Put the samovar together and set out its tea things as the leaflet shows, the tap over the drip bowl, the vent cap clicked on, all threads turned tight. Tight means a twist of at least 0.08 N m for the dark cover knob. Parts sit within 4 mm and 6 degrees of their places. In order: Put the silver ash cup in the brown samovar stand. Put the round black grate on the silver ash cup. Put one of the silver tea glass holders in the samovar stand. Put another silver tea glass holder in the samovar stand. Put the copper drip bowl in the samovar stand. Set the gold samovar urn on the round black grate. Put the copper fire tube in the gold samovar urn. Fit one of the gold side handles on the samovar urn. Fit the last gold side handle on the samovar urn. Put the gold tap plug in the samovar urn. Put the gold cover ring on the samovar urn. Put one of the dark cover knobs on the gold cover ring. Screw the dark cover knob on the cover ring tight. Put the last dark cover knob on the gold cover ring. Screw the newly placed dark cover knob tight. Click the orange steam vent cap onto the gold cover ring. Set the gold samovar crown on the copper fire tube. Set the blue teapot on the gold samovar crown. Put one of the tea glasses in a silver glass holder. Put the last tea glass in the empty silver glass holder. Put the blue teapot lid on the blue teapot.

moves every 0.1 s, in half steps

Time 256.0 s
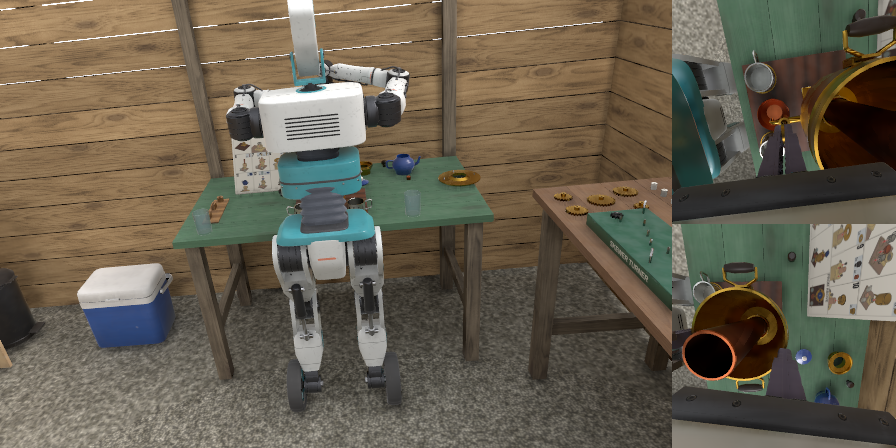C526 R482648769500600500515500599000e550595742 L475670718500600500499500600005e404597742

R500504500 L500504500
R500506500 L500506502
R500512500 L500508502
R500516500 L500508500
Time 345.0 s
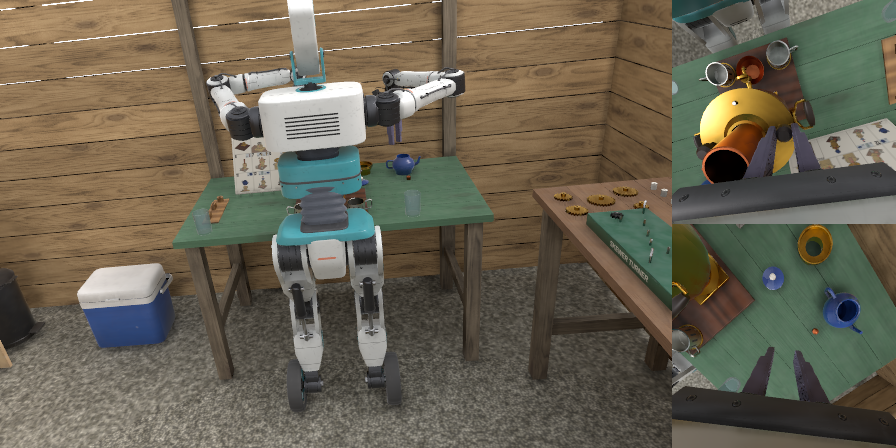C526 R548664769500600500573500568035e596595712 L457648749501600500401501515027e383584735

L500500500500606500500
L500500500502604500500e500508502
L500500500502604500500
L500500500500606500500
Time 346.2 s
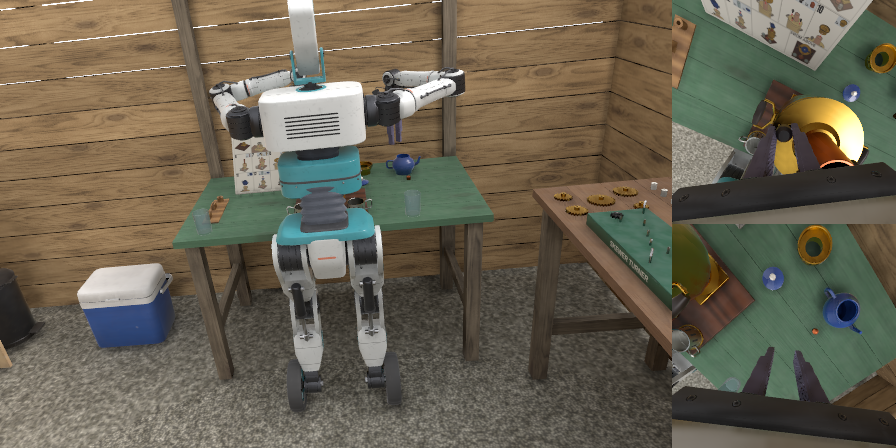C526 R548663769500600500573500568035e596595712 L457648749500600500582500557027e384592737

L500500500502604498500
L502500500500606498500e498506500
L502500500500606500500
L502500500502598498500
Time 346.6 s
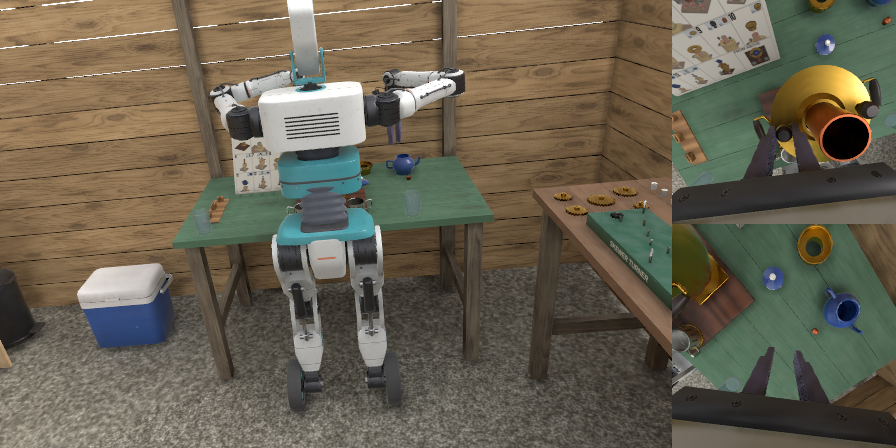C526 R548664769500600500573500568035e596595712 L457648749500600500596500473027e384594737

L500500500500560498500
L500500500500522500500
hold
hold
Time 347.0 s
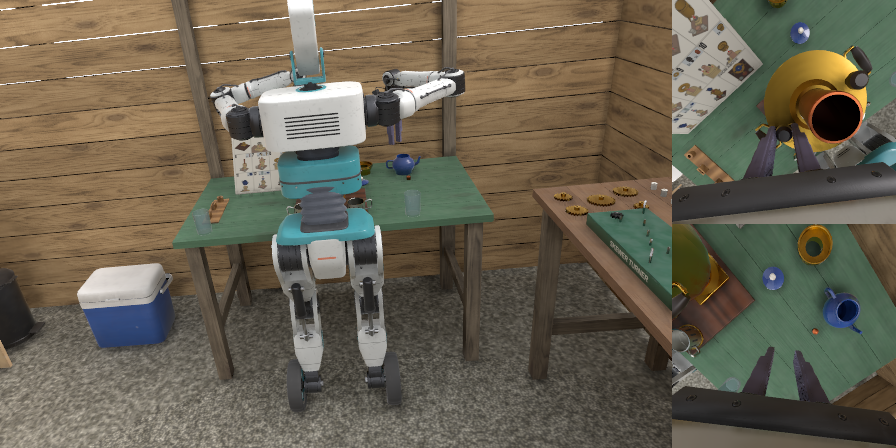C526 R548663769500600500573500568035e596595712 L457648749500600500585500447027e384595737

L500500500500500500510
L500500500500500500508
hold
hold
L500500500500496500500
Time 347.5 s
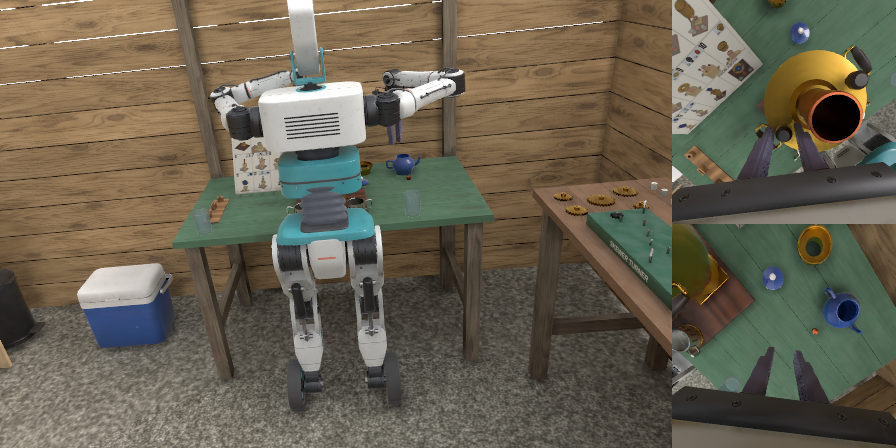C526 R548664769500600500573500568035e596595712 L457648749500600500585500447037e384595737

L500500500500484500500
L500500500500466500500
L500500500500436500500e498488498
L500500500500410500500
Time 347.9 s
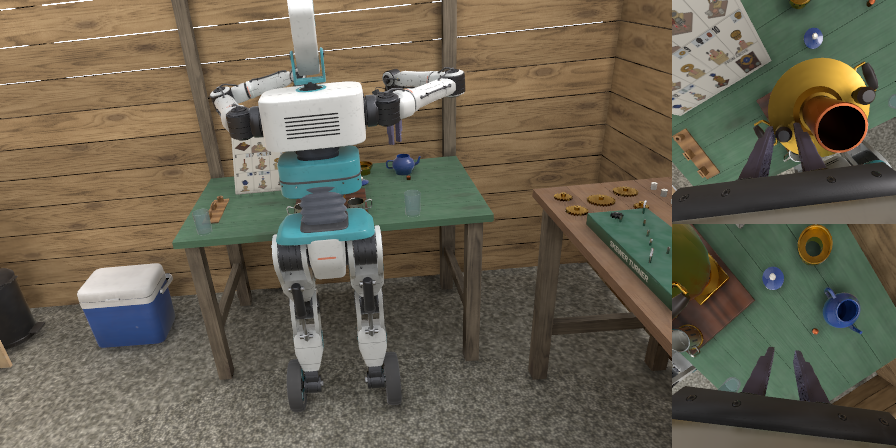C526 R548664769500600500573500568035e596595712 L457648749501600500594499465035e384594737

L500500500498400500500
L500500500498398500500
L500500500500396500500
L500500500500396500500e500486498
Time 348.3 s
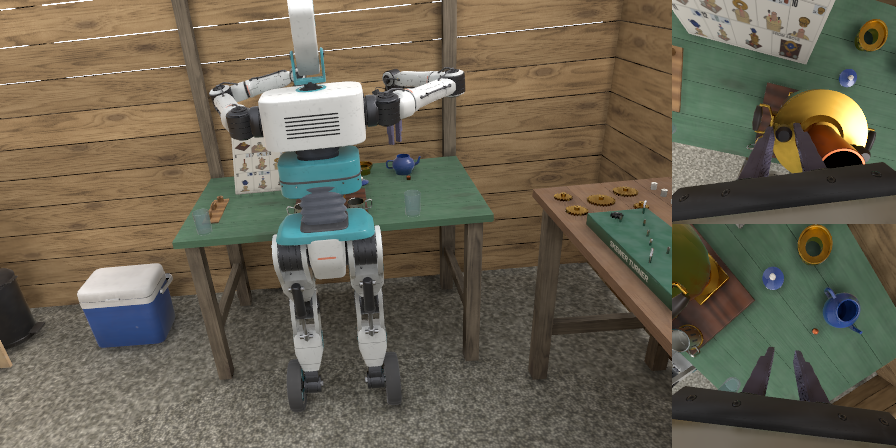C526 R548664769500600500573500568035e596595712 L457648749501600500593500538035e384593737

L500500500500398500500
L500498500498398500500
L500500500498396500500e500488498
L500500500498396500500
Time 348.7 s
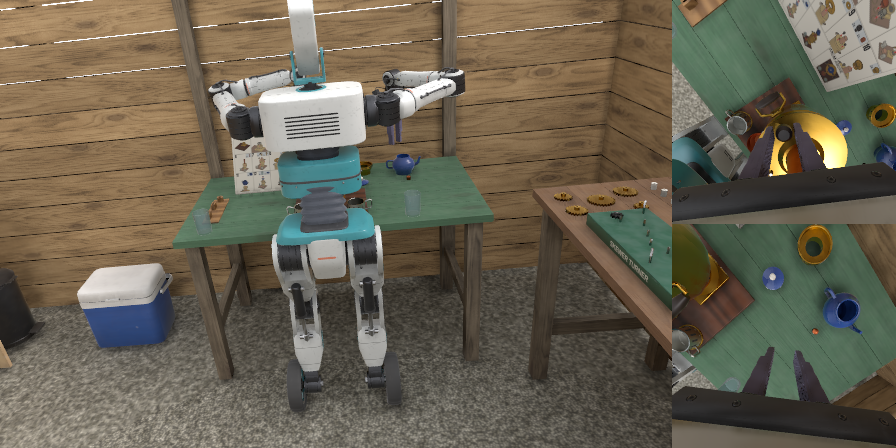C526 R548664769500600500573500568035e596595712 L457648749501600500530500595035e383590736

L500500500500396500500
L500500500500398500500e500488498
L498500500498398500500
L498500500498396500500
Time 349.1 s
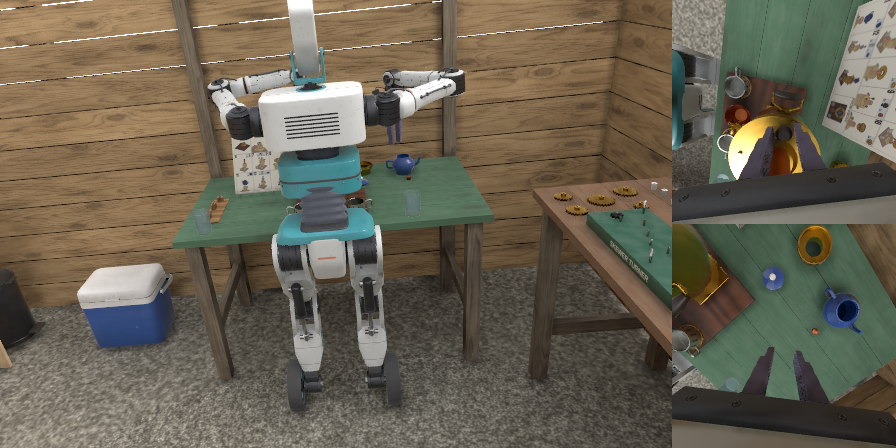C526 R548663769500600500573500568035e596595712 L457648749501600500455500589035e383588736

L500500500498396500500e500482496
L502500500500398500500
L500498500500398500500
L500500500498396500500
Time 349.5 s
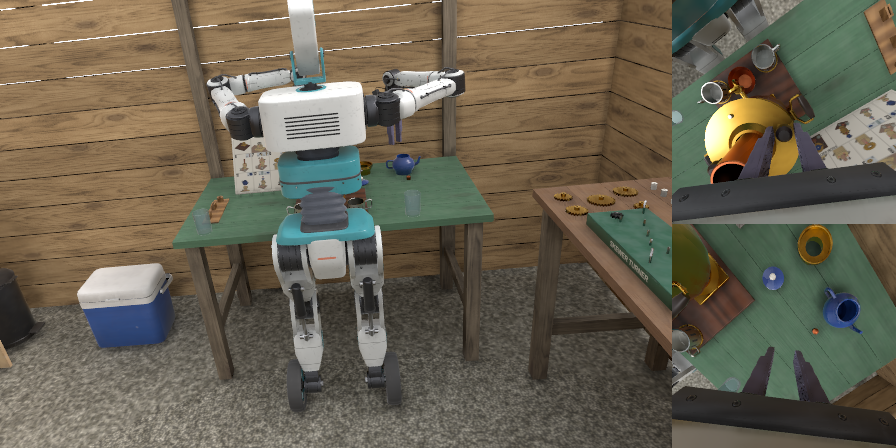C526 R548664769500600500573500568035e596595712 L457648749501600500405501532035e383585735

L500500500498396500500e500484496
L500500500498396500500
L500500500500398500500
L500500500500398500500
